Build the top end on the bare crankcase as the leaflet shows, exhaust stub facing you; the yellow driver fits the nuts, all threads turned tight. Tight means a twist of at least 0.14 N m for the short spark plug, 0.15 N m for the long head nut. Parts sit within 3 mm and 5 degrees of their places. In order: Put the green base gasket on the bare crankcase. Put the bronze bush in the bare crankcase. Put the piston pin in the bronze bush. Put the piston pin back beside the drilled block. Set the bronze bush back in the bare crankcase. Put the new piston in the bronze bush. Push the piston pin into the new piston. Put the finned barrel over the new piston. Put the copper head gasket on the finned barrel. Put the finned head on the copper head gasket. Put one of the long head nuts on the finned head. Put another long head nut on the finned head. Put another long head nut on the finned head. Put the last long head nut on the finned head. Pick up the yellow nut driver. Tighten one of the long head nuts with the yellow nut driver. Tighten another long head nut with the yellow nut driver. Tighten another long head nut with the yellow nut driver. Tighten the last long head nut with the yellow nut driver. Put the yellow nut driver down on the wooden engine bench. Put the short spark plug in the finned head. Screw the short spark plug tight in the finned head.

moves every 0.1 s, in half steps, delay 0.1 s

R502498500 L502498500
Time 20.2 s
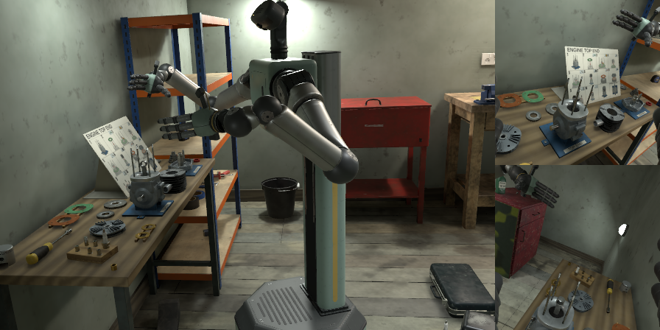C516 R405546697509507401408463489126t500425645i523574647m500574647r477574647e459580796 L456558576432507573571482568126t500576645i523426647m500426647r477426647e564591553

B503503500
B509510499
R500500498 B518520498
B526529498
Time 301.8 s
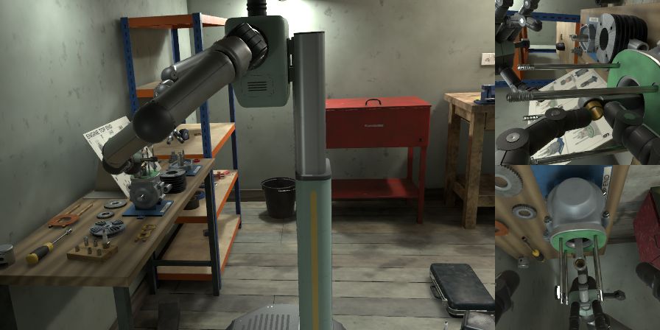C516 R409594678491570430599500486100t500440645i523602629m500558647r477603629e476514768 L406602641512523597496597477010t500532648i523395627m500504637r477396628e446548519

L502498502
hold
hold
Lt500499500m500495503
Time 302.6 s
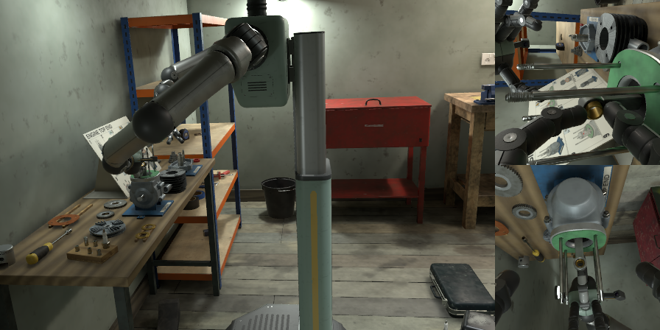C516 R409594678491571430599500486100t500440645i523602629m500558647r477603629e476514768 L406602641512524596496597477015t500532648i523395627m500500640r477396628e446548519

Lm500495503
Lt500499500m500495502
Lm500495502
Lm500495502
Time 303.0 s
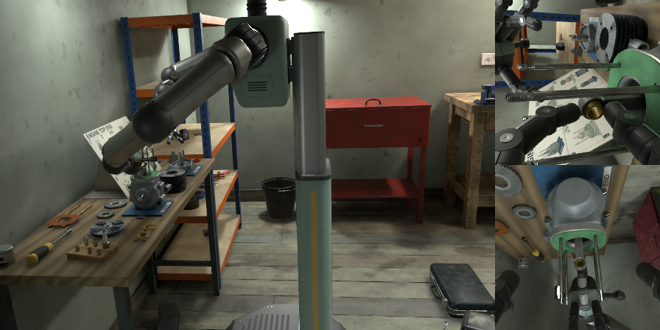C516 R409594678491570430599500486100t500440645i523602629m500558647r477603629e476514768 L406602641512524596496597477021t500532648i523395627m500493643r477396628e446548519

Lm500495502
Lm500495502
Lm500495502
hold
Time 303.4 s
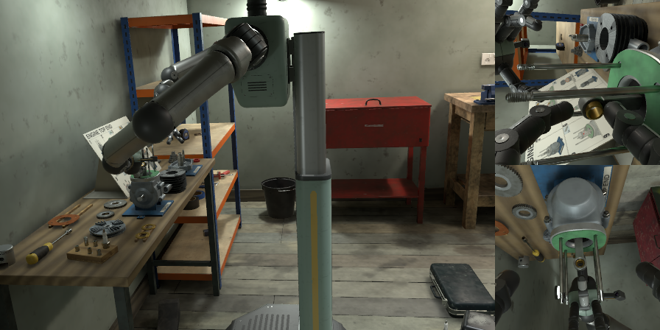C516 R409594678491571430599500486100t500440645i523602629m500558647r477603629e476514768 L406602641512524596496597477027t500532648i523395627m500488646r477396628e445548519

L504500501
hold
L502502498
L501502496
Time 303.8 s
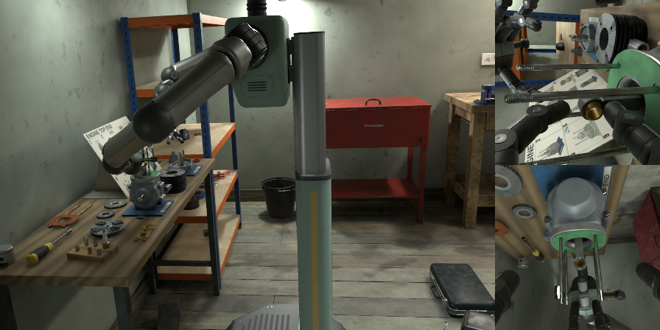C516 R409594678491570430599500486100t500440645i523602629m500558647r477603629e476514768 L406603641512524597496597477028t500532648i523395627m500486646r477396628e446548519

L500500490
L500500484
L500498480
L500496482
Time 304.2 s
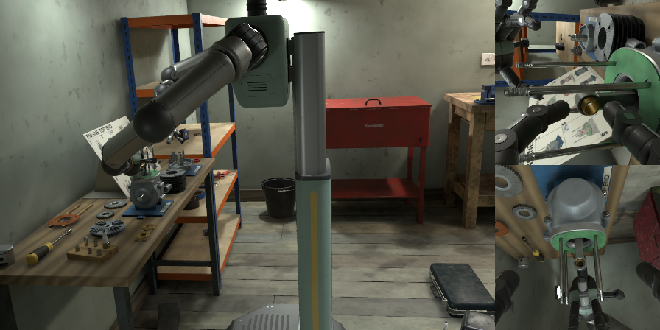C516 R409594678491570430599500486100t500440645i523602629m500558647r477603629e476514768 L405603638512523597496597477028t500531648i523395627m500486646r477396628e446548518

L499490487
L500482492
L501482496
L500486498
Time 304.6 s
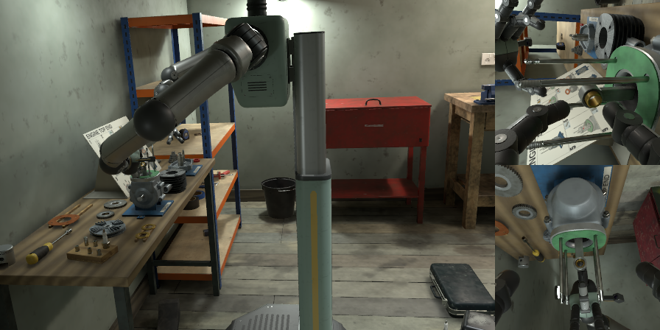C516 R409594678491570430599500486100t500440645i523602629m500558647r477603629e476514768 L405600636512524597496597477028t500531648i523395627m500486646r477396628e447546516

L500492500
hold
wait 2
L502498500
L502498502
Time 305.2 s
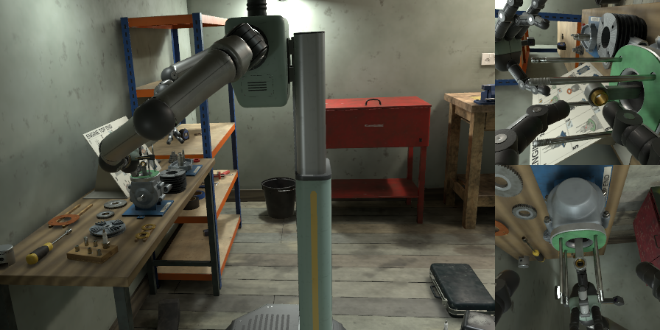C516 R409594678491570430599500486100t500440645i523602629m500558647r477603629e476514768 L405599636512523597496597477028t500531648i523395627m500486646r477396628e447546516

L503498505
L503498507
L504500509
L504500509
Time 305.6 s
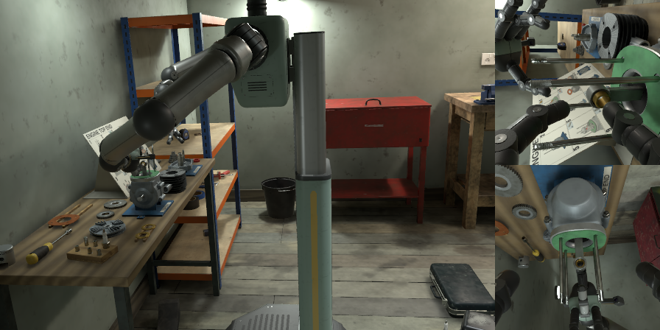C516 R409594678491570430599500486100t500440645i523602629m500558647r477603629e476514768 L405599638512523597496597477028t500531648i523395627m500486646r477396628e447546517

L504500509
L503498507
L503498507
L503498505
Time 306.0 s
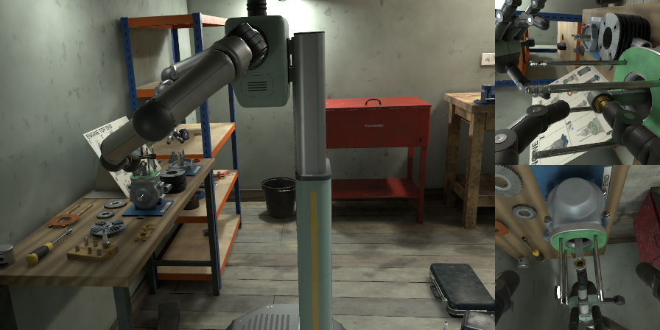C516 R409594678491570430599500486100t500440645i523602629m500558647r477603629e476514768 L405600639512523597496597477028t500531648i523395627m500486646r477396628e446547518

L503500503
hold
hold
hold
L501498496
